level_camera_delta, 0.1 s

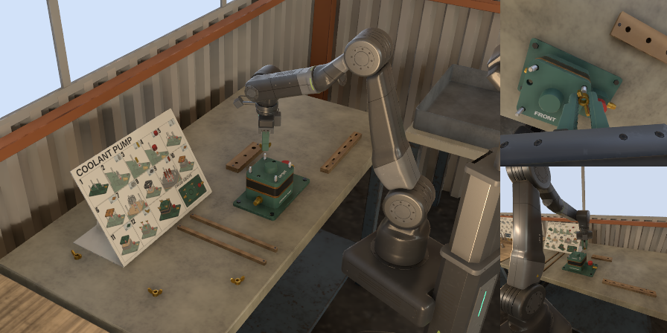R 62 1011 1651, 0 100 0, 3 0 100, 15. Base. Camera 1169, 1 55 83, 100 -1 0

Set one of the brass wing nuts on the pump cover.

R501515501500500500486 B500500500
